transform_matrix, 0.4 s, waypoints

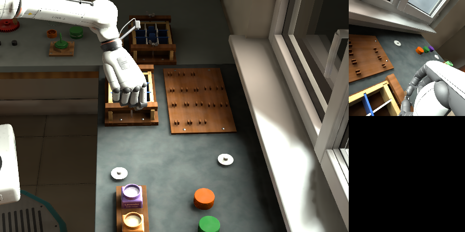R 559 26 61, -1 4 -100, 33 -94 -4, 3, tips 24 48 155, 26 81 156, 9 64 89, -14 61 79, -31 60 72. Base. Camera 273 -1226 1131, 25 72 -65, 96 -28 5
matrix: 0.946 0.325 -0.009 0.559 0.326 -0.945 0.039 0.026 0.004 -0.039 -0.999 0.061; gripper: 0.003; thumb: 0.024 0.048 0.155; index: 0.026 0.081 0.156; middle: 0.009 0.064 0.089; ring: -0.014 0.061 0.079; little: -0.031 0.060 0.072
base: 0.000 0.000 0.000

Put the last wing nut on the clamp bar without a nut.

matrix: 0.945 0.326 -0.009 0.559 0.326 -0.945 0.038 0.026 0.004 -0.039 -0.999 0.061; gripper: 0.020; thumb: 0.023 0.035 0.155; index: 0.024 0.096 0.156; middle: 0.009 0.063 0.097; ring: -0.014 0.059 0.084; little: -0.031 0.058 0.077
